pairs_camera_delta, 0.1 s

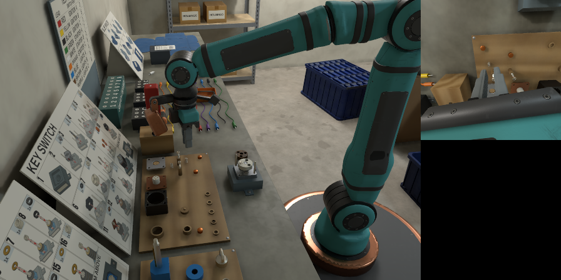R -68 5 955, 2 84 54, 34 50 -80, 14. Camera 596, -1 -84 -54

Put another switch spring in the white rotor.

position x=-7 y=+24 z=+21 rotation rx=+0.3 ry=-0.2 rz=+0.3
